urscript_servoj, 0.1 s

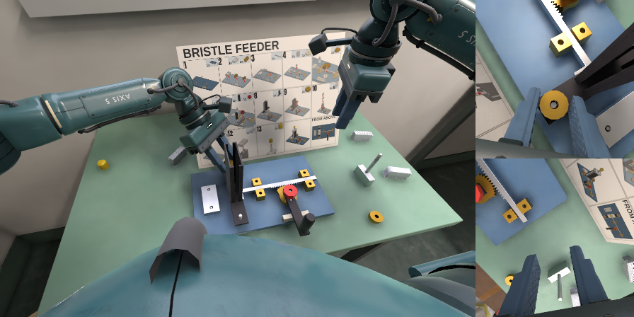R joints 81 65 -64 114 -86 108 -21, 400 -301 981, 0 0 -100, 94 -34 0, 32. L joints 83 14 -94 77 -61 72 -77, 423 -59 862, -39 -42 -82, -73 68 -1, 31. Torso joints 335. Base. Head -12 50. Camera 105 -16 1258, 63 -13 -77, -21 -98 0
servoj([1.4112, 1.1292, -1.1101, 1.9870, -1.5027, 1.8898, -0.3662]) # right
rq_move(180) # right
servoj([1.4442, 0.2511, -1.6341, 1.3475, -1.0719, 1.2640, -1.3520]) # left
rq_move(183) # left
set_torso([0.335])
set_base([0.000, 0.000, 0.0000])
set_head([-0.2105, 0.8715])

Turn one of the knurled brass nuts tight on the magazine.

servoj([1.4424, 0.2405, -1.6331, 1.3294, -1.0700, 1.2829, -1.3811]) # left
rq_move(174) # left
set_base([0.000, 0.000, -0.0003])
